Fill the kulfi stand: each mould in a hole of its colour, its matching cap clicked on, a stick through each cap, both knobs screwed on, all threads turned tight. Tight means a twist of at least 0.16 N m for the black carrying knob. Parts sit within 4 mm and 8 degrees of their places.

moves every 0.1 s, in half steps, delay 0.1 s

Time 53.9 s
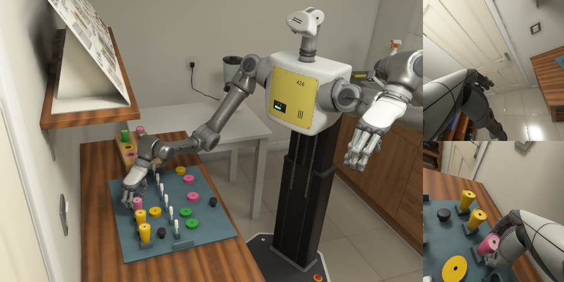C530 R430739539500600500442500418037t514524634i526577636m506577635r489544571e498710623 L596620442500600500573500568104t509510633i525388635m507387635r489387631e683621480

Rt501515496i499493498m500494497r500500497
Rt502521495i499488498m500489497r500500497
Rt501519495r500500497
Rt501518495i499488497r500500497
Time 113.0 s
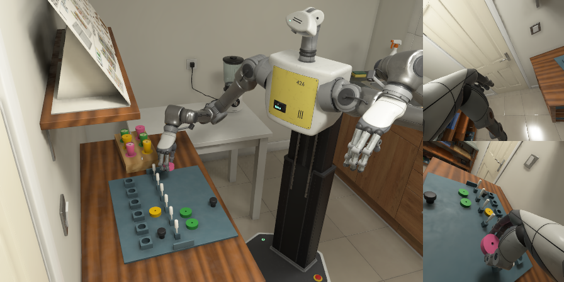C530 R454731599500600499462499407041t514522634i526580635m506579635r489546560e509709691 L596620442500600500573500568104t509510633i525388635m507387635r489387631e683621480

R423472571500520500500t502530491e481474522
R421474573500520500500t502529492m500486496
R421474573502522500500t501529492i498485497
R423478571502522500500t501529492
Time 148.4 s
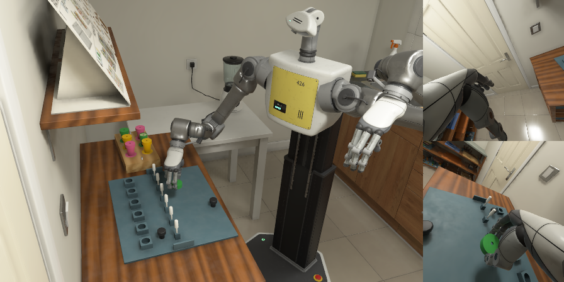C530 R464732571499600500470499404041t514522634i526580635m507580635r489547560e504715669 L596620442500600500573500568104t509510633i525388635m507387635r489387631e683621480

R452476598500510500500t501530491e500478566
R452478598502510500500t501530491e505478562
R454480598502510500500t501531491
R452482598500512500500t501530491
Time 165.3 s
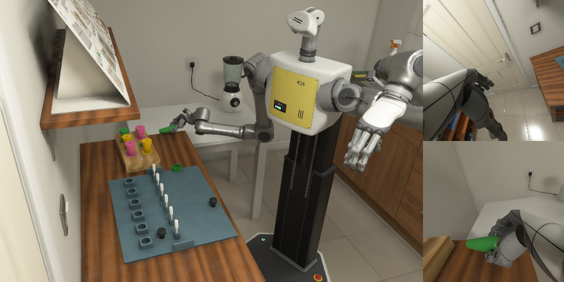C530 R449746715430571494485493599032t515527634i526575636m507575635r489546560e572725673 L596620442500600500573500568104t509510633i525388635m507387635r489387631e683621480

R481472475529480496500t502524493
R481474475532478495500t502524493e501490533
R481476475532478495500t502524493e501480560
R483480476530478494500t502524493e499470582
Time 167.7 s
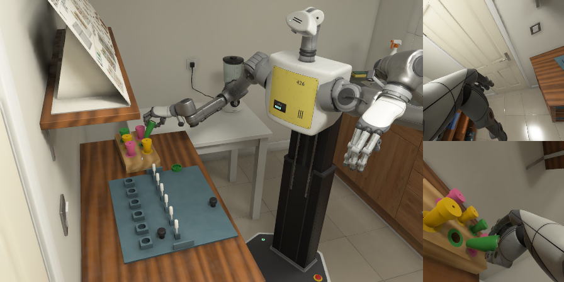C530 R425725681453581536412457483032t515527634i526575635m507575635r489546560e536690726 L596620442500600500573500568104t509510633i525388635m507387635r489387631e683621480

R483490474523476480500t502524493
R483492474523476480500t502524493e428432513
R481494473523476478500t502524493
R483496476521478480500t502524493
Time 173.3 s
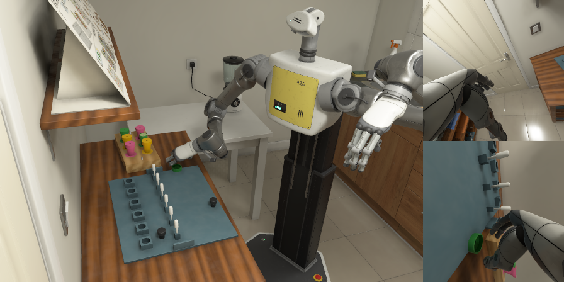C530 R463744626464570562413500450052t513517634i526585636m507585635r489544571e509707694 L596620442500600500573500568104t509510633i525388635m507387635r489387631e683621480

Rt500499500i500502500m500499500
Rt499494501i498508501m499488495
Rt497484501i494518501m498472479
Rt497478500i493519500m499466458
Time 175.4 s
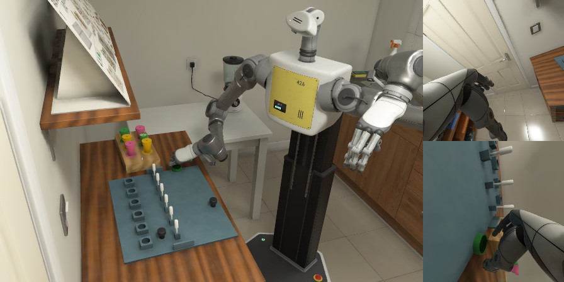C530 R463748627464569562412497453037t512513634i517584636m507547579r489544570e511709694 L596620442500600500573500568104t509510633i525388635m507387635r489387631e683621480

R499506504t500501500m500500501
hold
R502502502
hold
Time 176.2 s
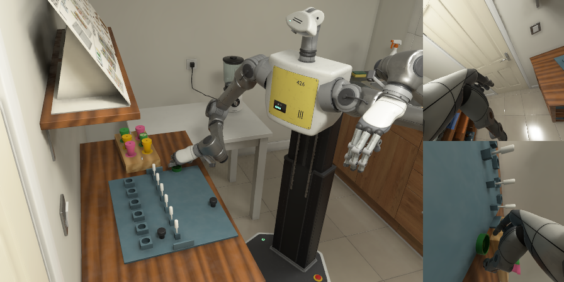C530 R463750627464570562412495454039t512513634i516588636m506547580r489544572e511709694 L596620442500600500573500568104t509510633i525388635m507387635r489387631e683621480

R500524500498498502500t500503500i500495500
R500522502t501507500i500492499
R500514502t501510500i500490499
Rt501509500i500495500
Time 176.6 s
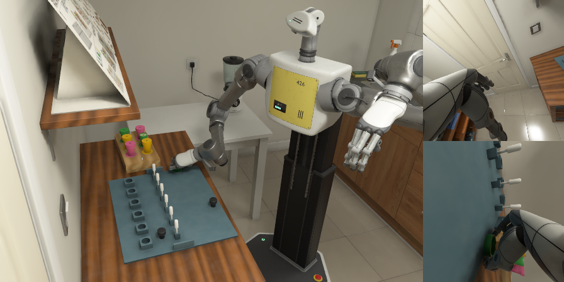C530 R462755627462570561412494453030t513518634i516581635m506547580r489544572e513709694 L596620442500600500573500568104t509510633i525388635m507387635r489387631e683621480

Rt499497500i500501500
Rt500501500i501495500m500500499r500500499
Rt500507499i501489498m500500496r500500497
Rt500512498i501486498
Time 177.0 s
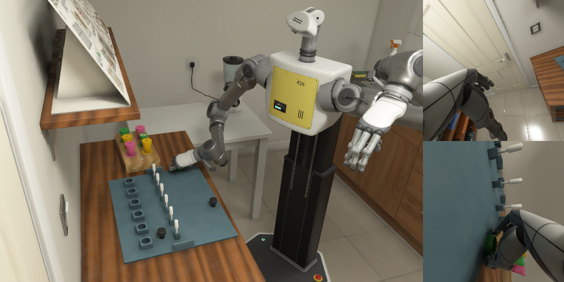C530 R462755627462570561412494453030t513518634i517580635m506547580r489544571e513709694 L596620442500600500573500568104t509510633i525388635m507387635r489387631e683621480

Rt500513498m500500497r500500497
Rt501515498i501486498m500500497r500500497
Rt501515498m500500497r500500497
Rt501515497m500500497r500500497
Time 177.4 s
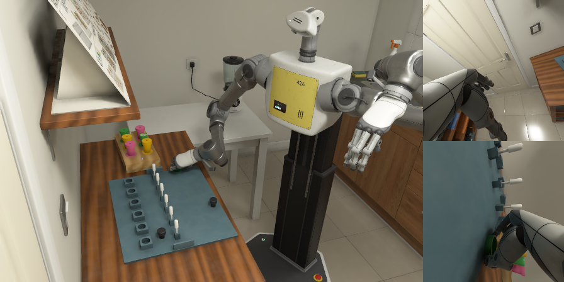C530 R462755627462570561412494453028t513519634i516579635m506547575r489544567e513709694 L596620442500600500573500568104t509510633i525388635m507387635r489387631e683621480

R502498502t501515497i502486497m500500497r500501497
R502492502t501515498m500500497r500501497
R500486502t501515498m500500497r500501497
R500480498496500499500t501515498m500500497r500501497
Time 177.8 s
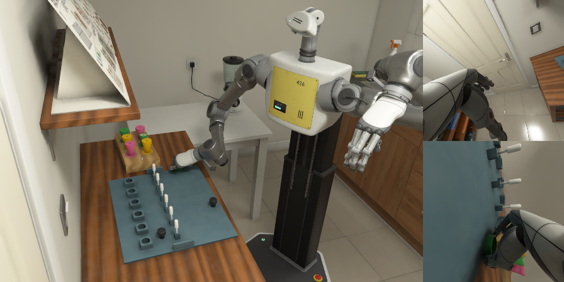C530 R463754627462570561412494453028t513519634i517578635m507547571r489545563e513709694 L596620442500600500573500568104t509510633i525388635m507387635r489387631e683621480

R503474495493498496500t501515497m500501497
R506470489486496491500t501515497r500501498
R509472486478496487500t501515497r500501499
R510480482475496484500t500515498e500488516
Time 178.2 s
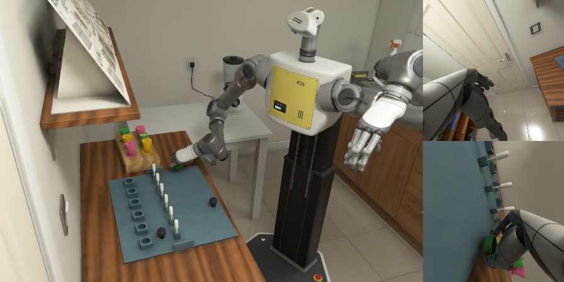C530 R463749624465576554413494452028t513519634i517578635m507548568r489546560e512708695 L596620442500600500573500568104t509510633i525388635m507387635r489387631e683621480

R511492478473496484500t500515498e500488516
R511496478471496483500t501515498e504490517
R511496478471494481500t501515497e508492520
R511496480471494481500t501515497e507490522
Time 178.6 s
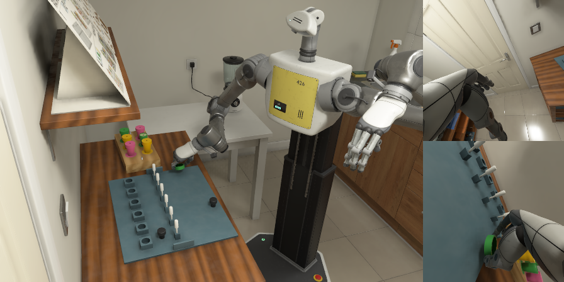C530 R466748617475591534414495450028t513519634i517578635m507548568r489547560e513706700 L596620442500600500573500568104t509510633i525388635m507387635r489387631e683621480

R511496480469494481500t501515497
R511496478469494481500t501515498
R509496477471496481500t501515498
R509498477472494479500t501515498
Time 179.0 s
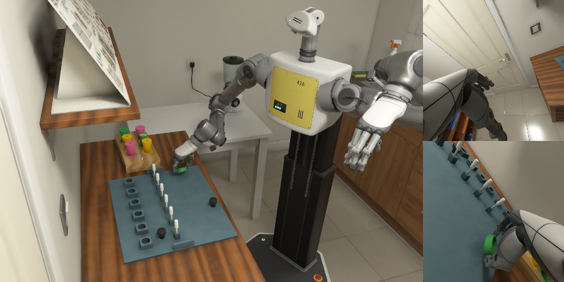C530 R469748612486598515415496447028t513519634i517578635m507548568r489547560e515704704 L596620442500600500573500568104t509510633i525388635m507387635r489387631e683621480

R511498480472494479500t501515498
R509498479472496479500t501515498
R509500479472496479500t501515498
R509500477472494479500t501515497
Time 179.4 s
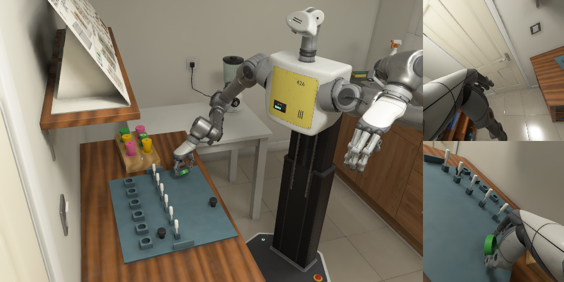C530 R471748606501600495417498445028t513519634i517578635m507548568r489547560e516702707 L596620442500600500573500568104t509510633i525388635m507387635r489387631e683621480

R511500478474494480500t501515497
R509500479474494480500t501515497
R509502479472494479500t501515498
R509500477472496478500t501515498
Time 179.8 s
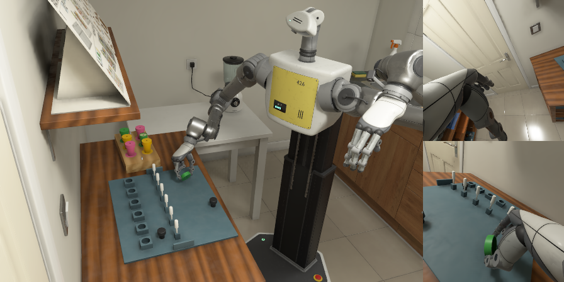C530 R474748600517596476419499441028t513519634i517578635m507548568r489547560e517700710 L596620442500600500573500568104t509510633i525388635m507387635r489387631e683621480

R509502477474496478500t501515498
R509502477474494478500t501515498
R509504477474494478500t501515498
R509506479476496478500t501515498
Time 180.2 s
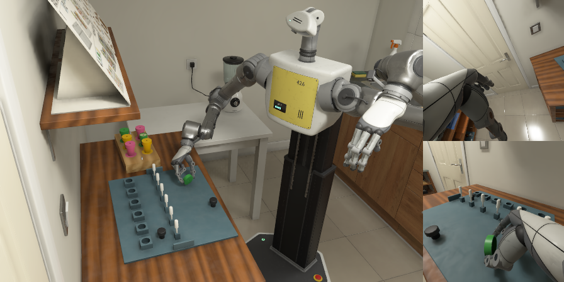C530 R477748593533585459421501438028t513519634i517578635m507548568r489547560e515698711 L596620442500600500573500568104t509510633i525388635m507387635r489387631e683621480

R508510481480496481500t501515498
R505510487485496486500t501515497
R504508491488498489500t501515497
R503506497t501515497
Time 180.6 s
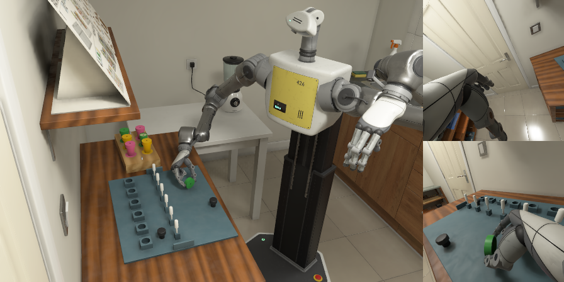C530 R478749589545574449423502436028t513519634i517578635m507548568r489547560e510695710 L596620442500600500573500568104t509510633i525388635m507387635r489387631e683621480

Rt501515498
Rt501515498
Rt501515498
Rt501515498
Rt501515498
R502502502t501515498
R502506502t501515498
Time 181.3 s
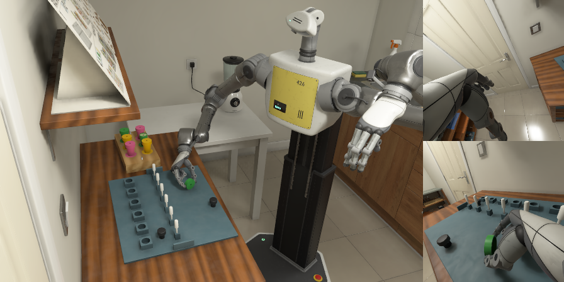C530 R479750588546572448424502436028t513519634i517578635m507548568r489547560e509695710 L596620442500600500573500568104t509510633i525388635m507387635r489387631e683621480

R502508502498500500500t501515497
R502506502t501515497
R502504502t501515497
Rt501515498
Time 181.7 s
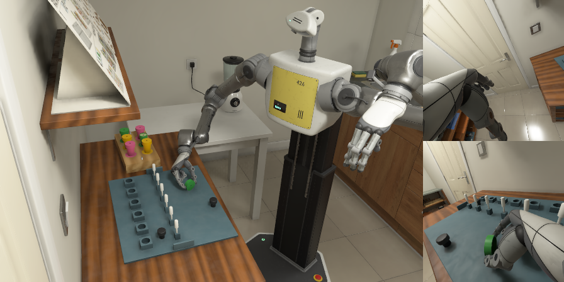C530 R479751588546572447424502436028t513519634i517578635m507548568r489547560e509695710 L596620442500600500573500568104t509510633i525388635m507387635r489387631e683621480

Rt500508499i500493499
Rt500500501i499500500
Rt500499500i500501500
hold
Rt500500499i501501500
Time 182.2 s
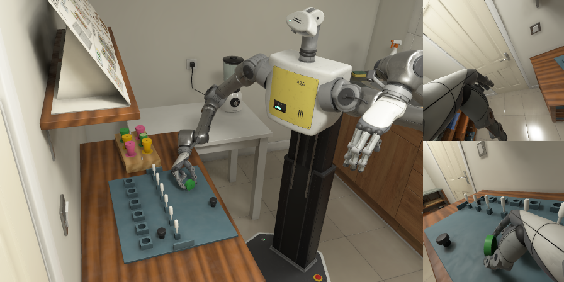C530 R479752588546572448424502436031t513517634i516580635m507548568r489547560e509695710 L596620442500600500573500568104t509510633i525388635m507387635r489387631e683621480

Rt500499500i500501500
Rt499496500i500504500
hold
Rt500499500i500504500m500499504r500499503
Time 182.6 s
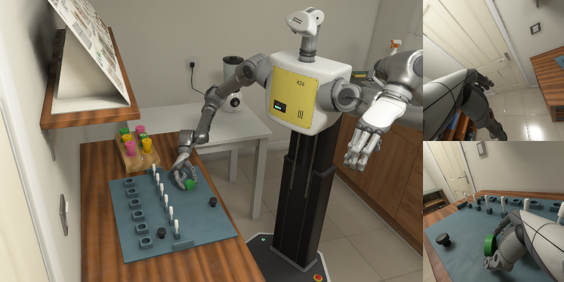C530 R479752588546572448424502436034t513515634i517582635m507548568r489547560e510695710 L596620442500600500573500568104t509510633i525388635m507387635r489387631e683621480

Rt500502500m500499506r500499506
Rt500499500i500504500m500500506r500499506
Ri500505500m500500507r500499506
Rm500500506r500499505
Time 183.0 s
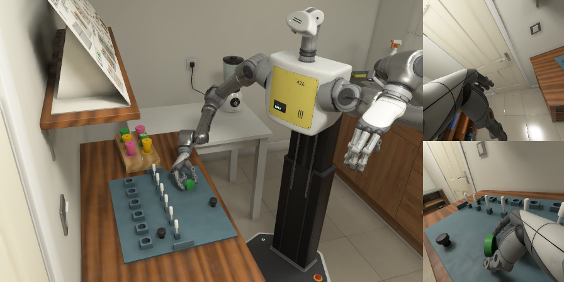C530 R479752588546572448424502436037t513514634i517587635m507548574r489545566e510695710 L596620442500600500573500568104t509510633i525388635m507387635r489387631e683621480

Rm500499505r500498504
Rt500499500
Rm500500501
Rr500500501
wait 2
R502498500507500506500
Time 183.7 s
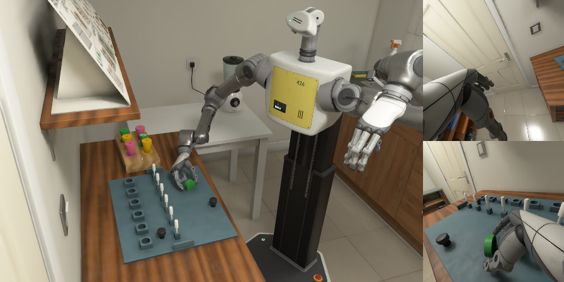C530 R479752588546572448424502436040t512512634i517590635m506547580r489543571e510695710 L596620442500600500573500568104t509510633i525388635m507387635r489387631e683621480

R504496499513500513500
R506492499518500518500e513520488
R506490499522498521500e512520484
R504492499525498524500e511524478
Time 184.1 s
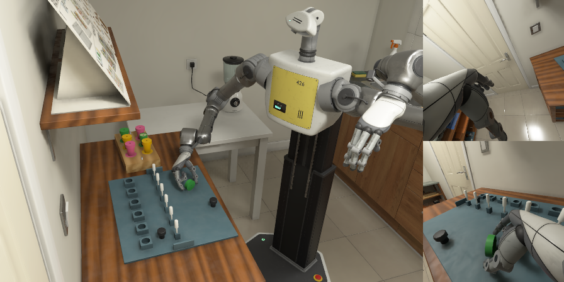C530 R479751588540579454423502436040t512512634i517590635m506547580r489543572e512698708 L596620442500600500573500568104t509510633i525388635m507387635r489387631e683621480

R505492497525500526500e509526475
R507492497523500524500
R507494497523500524500
R507494497525500524500
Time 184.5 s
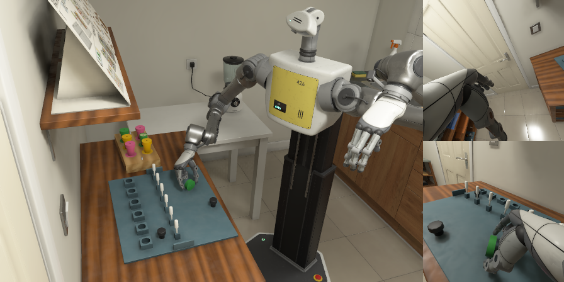C530 R480750588525592470424500436040t512512634i517590635m506547580r489543572e514703704 L596620442500600500573500568104t509510633i525388635m507387635r489387631e683621480

R507496497525498524500
R507496497523498524500
R507498495523500524500
R505500495525500524500
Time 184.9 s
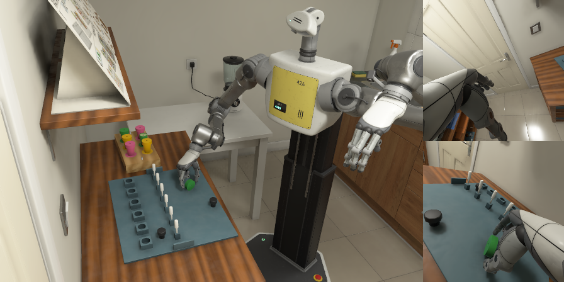C530 R480750588508599488424498435040t512512634i517590635m506547580r489543572e514708697 L596620442500600500573500568104t509510633i525388635m507387635r489387631e683621480

R505500497525498524500
R505500497525498524500
R505502497523500524500
R505502497523500524500
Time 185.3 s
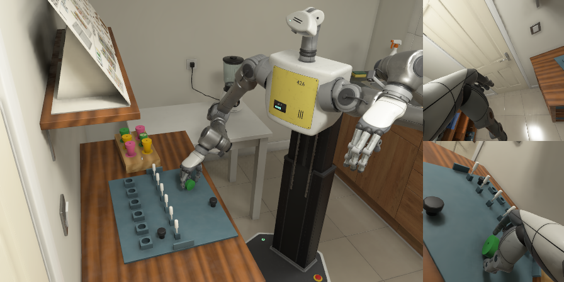C530 R480750588490599507425497434040t512512634i517590635m506547580r489543572e513712688 L596620442500600500573500568104t509510633i525388635m507387635r489387631e683621480

R507502497525500524500e489514455
R505500497525500524500
R505502497523500524500
R505504497523500524500
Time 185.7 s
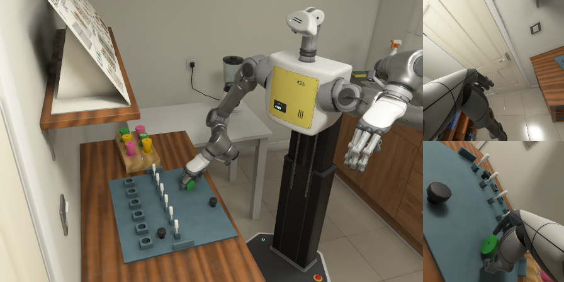C530 R481750587470592526426495433040t512512634i517590635m506547580r489543572e512716677 L596620442500600500573500568104t509510633i525388635m507387635r489387631e683621480

R505504497525498524500
R504504499525498524500
R504504499524500522500e493508459
R504502499520500519500
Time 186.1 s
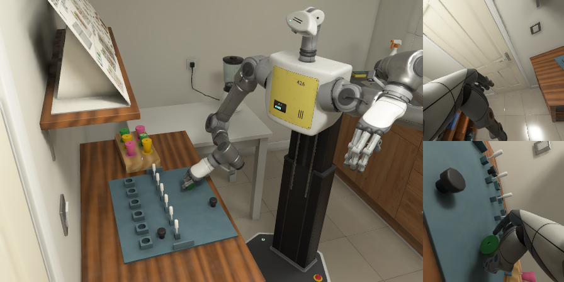C530 R481750587456580540427494432040t512512634i517590635m506547580r489543572e511718671 L596620442500600500573500568104t509510633i525388635m507387635r489387631e683621480

R502502498515500516500e508510473
R502502502508500508500
R501500504
hold
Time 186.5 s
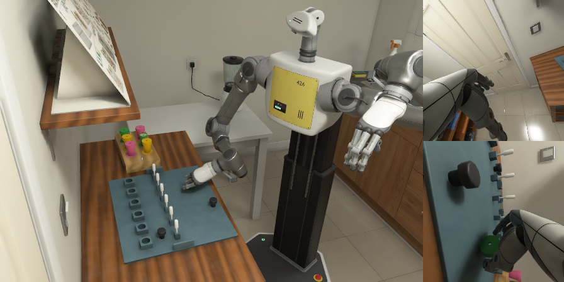C530 R481751587448570549428494431040t512512634i517590635m506547580r489543572e512720665 L596620442500600500573500568104t509510633i525388635m507387635r489387631e683621480

hold
R500502502500502500500
R500506500i500498500
Rt501503500i500495500
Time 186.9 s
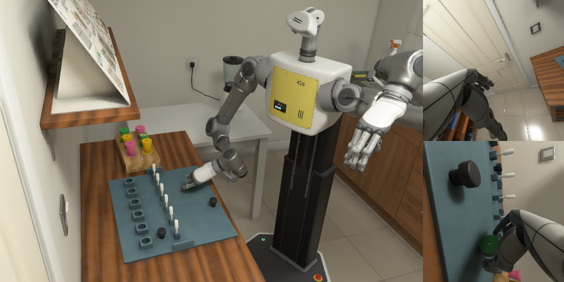C530 R481751587448570549427494432040t512512634i517590635m506547580r489543572e512720665 L596620442500600500573500568104t509510633i525388635m507387635r489387631e683621480

Rt501507500i499492500
R499500504t502510500i500490500
Ri500495500
Rt501507500i500495500
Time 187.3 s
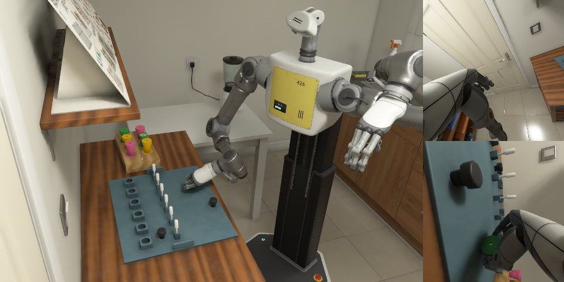C530 R481752587448570550427494432030t513518634i516582635m507547580r489543572e512720665 L596620442500600500573500568104t509510633i525388635m507387635r489387631e683621480

Rt499500500i500495499r500500499
Rt500505499i501489498m500500497r500500497
Rt500510498i502485497
Rt500512498i501487498m500500496r500500497
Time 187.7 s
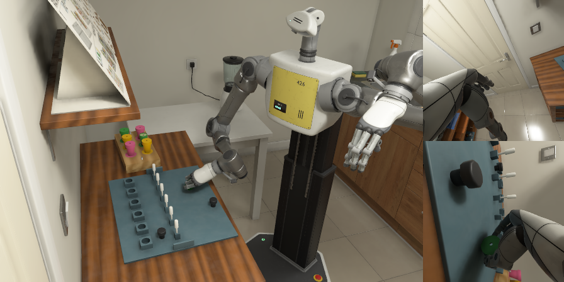C530 R481752587448570550427494432029t513518634i516580635m507547579r489543570e512720665 L596620442500600500573500568104t509510633i525388635m507387635r489387631e683621480

Rt501515498i501485498m500500497r500500497
Rt501515498m500500497r500500497
Rt501515498m500500497r500500497
Rt501515498i502485497m500500497r500501497
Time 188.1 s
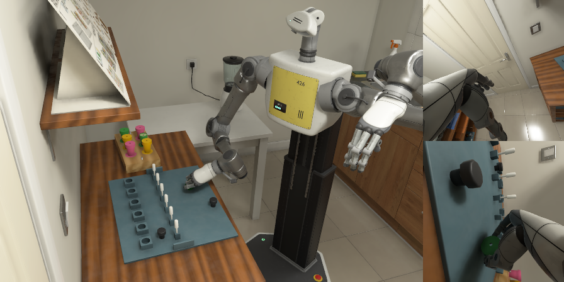C530 R481752587448570550427494432028t513519634i516578636m507547575r489543566e512720665 L596620442500600500573500568104t509510633i525388635m507387635r489387631e683621480

Rt501514498m500500497r500501497
Rt501514498m500500497r500501497
Rt501514498m500500497r500501497
Rt501515498m500501497
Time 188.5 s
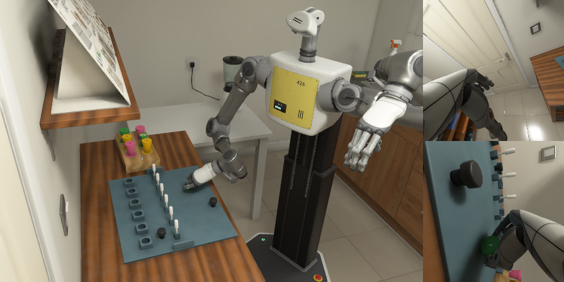C530 R481752587448570549427494432028t513519634i516578636m507547571r489545563e512720665 L596620442500600500573500568104t509510633i525388635m507387635r489387631e683621480

Rt501515498r500501499
Rt501515498m500501499r500502499
R500498502498500500500t501514498
R499494504495500495500t501514498
R499492506488500489500t501515498
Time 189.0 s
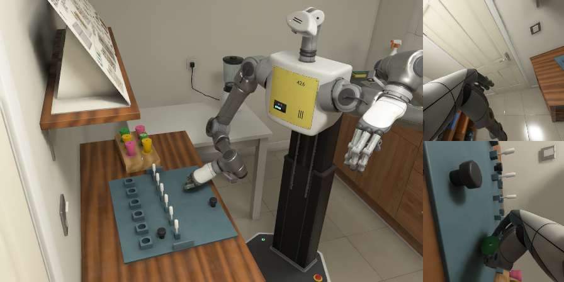C530 R481751587448570549427494432028t513519634i516578636m507548568r489547560e512720665 L596620442500600500573500568104t509510633i525388635m507387635r489387631e683621480

R497490505483500484500t501515498
R494488507480502481500t501515498
R494488507478500479500t501515498
R494490509477500476500t501515498
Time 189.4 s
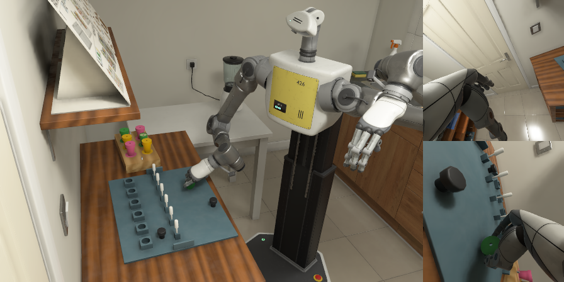C530 R481750587458582539426494433028t513519634i516578636m507548568r489547560e513719670 L596620442500600500573500568104t509510633i525388635m507387635r489387631e683621480

R494494509475500476500t501515498
R494496509475500476500t501515498
R494494509475500476500t501515497e499484541
R494496509475500476500t501515497e499482543
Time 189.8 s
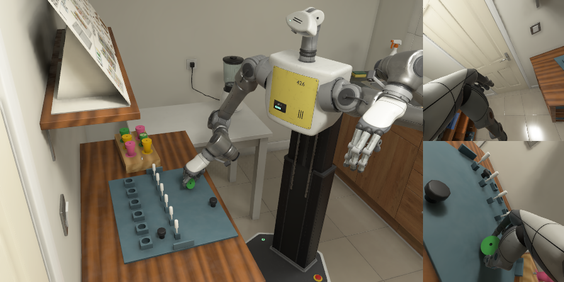C530 R480749588477595521425496434028t513519634i516578636m507548568r489547560e514716681 L596620442500600500573500568104t509510633i525388635m507387635r489387631e683621480

R494496509475500476500t501515497e501482543
R494496511474500478500t501514498
R492496508474500478500t501514498
R492498508475500476500t501514498
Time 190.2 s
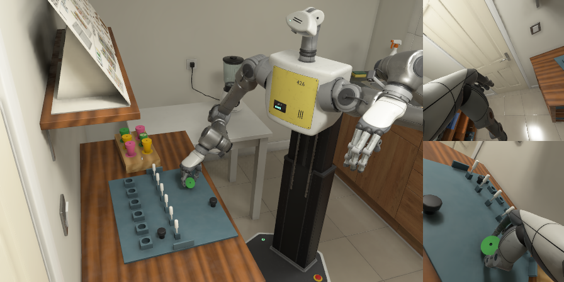C530 R479749588492600505424497435028t513519634i516578636m507548568r489547560e514713688 L596620442500600500573500568104t509510633i525388635m507387635r489387631e683621480

R494500511475500476500t501515498
R494500511475500476500t501515498
R494498509475502476500t501515498
R492500510475502476500t501515498
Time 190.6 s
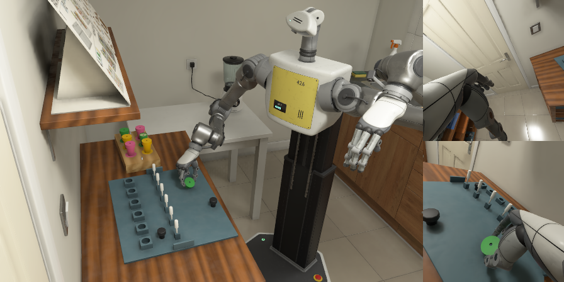C530 R479749589512598484424499435028t513519634i516578636m507548568r489547560e516708698 L596620442500600500573500568104t509510633i525388635m507387635r489387631e683621480

R492500510475500476500t501515498
R494500509475500476500t501515498
R494502509475500476500t501515498
R494506509475500476500t501515498
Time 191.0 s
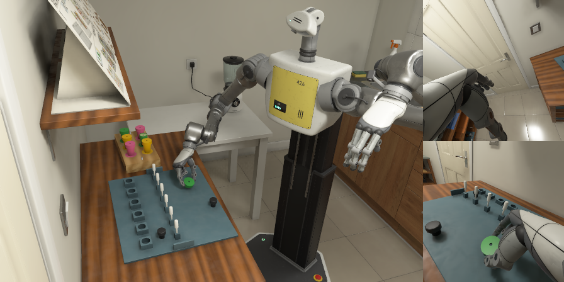C530 R478749589527591469424501435028t513519634i516578636m507548568r489547560e516704704 L596620442500600500573500568104t509510633i525388635m507387635r489387631e683621480

R494506509474500478500t501515498
R494512509478502479500t501515498
R494514509480502481500t501515498
R497516505483500484500t501515497
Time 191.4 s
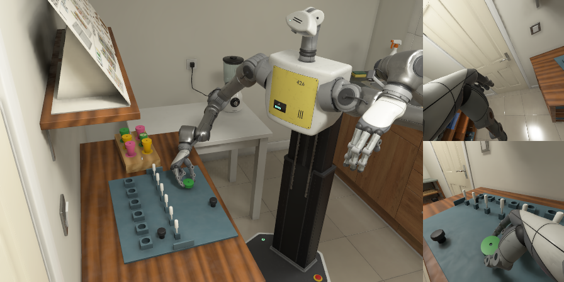C530 R477751590542577452424502436028t513519634i516578636m507548568r489547560e513698709 L596620442500600500573500568104t509510633i525388635m507387635r489387631e683621480

R497518505488500489500t501515497
R499512504t501515497
Rt501514498
Rt501514498
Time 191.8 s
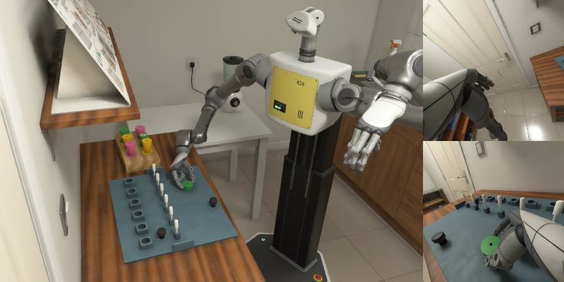C530 R477753590546572448424502435028t513519634i516578636m507548568r489547560e510696710 L596620442500600500573500568104t509510633i525388635m507387635r489387631e683621480

Rt501514498
Rt501515498
Rt501515498
R500502502t501515498
R500506502t501515498
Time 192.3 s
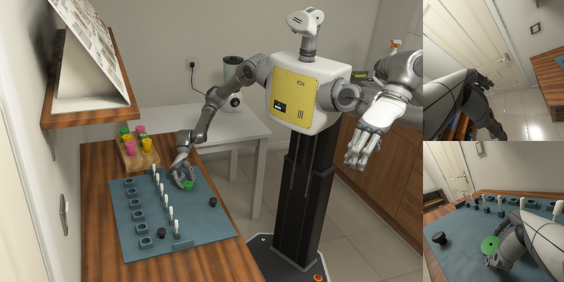C530 R477753590546572448424502435028t513519634i516578636m507548568r489547560e511696710 L596620442500600500573500568104t509510633i525388635m507387635r489387631e683621480

R502508502t501515498
R502506502t501515498
R502504500t501515498
R502504500t501514498
